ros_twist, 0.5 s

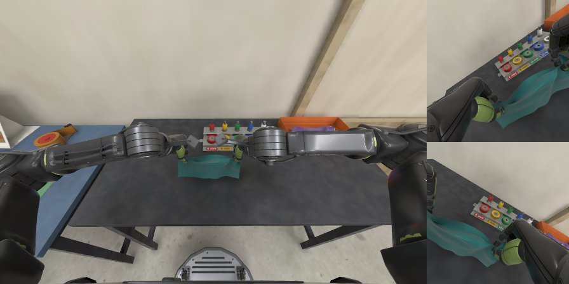R 420 -81 981, 0 15 -99, 100 -5 0, 0, tips 16 40 123, 18 55 124, 7 45 62, -10 43 56, -22 42 51. L 421 100 981, -1 -15 -99, -100 7 0, 0, tips 15 -37 125, 16 -53 126, 6 -45 63, -11 -43 56, -22 -42 51. Base. Head 0 46. Camera 104 0 1396, 69 0 -72, 0 -100 0

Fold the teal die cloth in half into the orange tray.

right_twist: {linear: {x: 0.022, y: -0.031, z: 0.083}, angular: {x: 0.00, y: -0.08, z: 0.05}}
right_gripper: {position: 0.000}
right_thumb: {thumb_x: 0.000, thumb_y: 0.000, thumb_z: 0.000}
right_index: {index_x: 0.000, index_y: 0.000, index_z: 0.000}
right_middle: {middle_x: 0.000, middle_y: 0.000, middle_z: 0.000}
right_ring: {ring_x: 0.000, ring_y: 0.000, ring_z: 0.000}
right_little: {little_x: 0.000, little_y: 0.000, little_z: 0.000}
left_twist: {linear: {x: 0.017, y: -0.027, z: 0.083}, angular: {x: 0.01, y: -0.06, z: 0.07}}
left_gripper: {position: 0.000}
left_thumb: {thumb_x: 0.000, thumb_y: 0.000, thumb_z: 0.000}
left_index: {index_x: 0.000, index_y: 0.000, index_z: 0.000}
left_middle: {middle_x: 0.000, middle_y: 0.000, middle_z: 0.000}
left_ring: {ring_x: 0.000, ring_y: 0.000, ring_z: 0.000}
left_little: {little_x: 0.000, little_y: 0.000, little_z: 0.000}
cmd_vel: {linear: {x: 0.000, y: 0.000}, angular: {z: 0.000}}
head: {pan: 0.00, tilt: 0.00}
